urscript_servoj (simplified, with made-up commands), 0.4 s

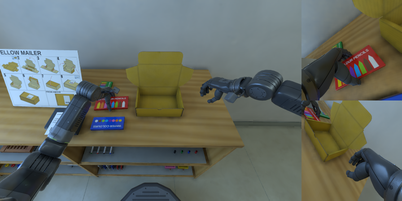R joints 74 72 -79 115 68 -42 20, 485 -258 138, 15 9 -98, 86 49 17, 26, tips 15 26 124, 21 67 125, 4 68 126, -12 68 121, -28 70 109. L joints 33 26 -24 94 22 -76 28, 560 223 15, 1 -7 -100, -100 -5 0, 88, tips 15 4 124, 21 -99 125, 4 -99 125, -13 -98 122, -27 -95 107. Torso joints 303. Base. Head 0 47. Camera 88 -1 571, 66 0 -75, 0 -100 0
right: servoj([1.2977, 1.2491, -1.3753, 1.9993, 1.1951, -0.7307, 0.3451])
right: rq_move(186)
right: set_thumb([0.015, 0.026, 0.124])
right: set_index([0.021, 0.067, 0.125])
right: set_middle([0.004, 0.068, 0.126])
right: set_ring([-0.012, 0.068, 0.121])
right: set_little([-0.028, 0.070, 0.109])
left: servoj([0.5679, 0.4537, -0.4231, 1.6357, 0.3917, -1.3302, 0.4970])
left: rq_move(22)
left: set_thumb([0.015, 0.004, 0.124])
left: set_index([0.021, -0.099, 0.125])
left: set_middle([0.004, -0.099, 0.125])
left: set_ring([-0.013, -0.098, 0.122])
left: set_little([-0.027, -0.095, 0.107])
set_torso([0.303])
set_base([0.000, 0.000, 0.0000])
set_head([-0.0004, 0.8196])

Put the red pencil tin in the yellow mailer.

right: set_thumb([0.014, 0.026, 0.124])
right: set_index([0.021, 0.067, 0.126])
left: servoj([0.5687, 0.4534, -0.4232, 1.6336, 0.3933, -1.3316, 0.4966])
left: rq_move(70)
left: set_thumb([0.017, -0.035, 0.123])
left: set_index([0.020, -0.080, 0.127])
left: set_middle([0.004, -0.090, 0.126])
left: set_ring([-0.013, -0.093, 0.122])
left: set_little([-0.027, -0.094, 0.107])
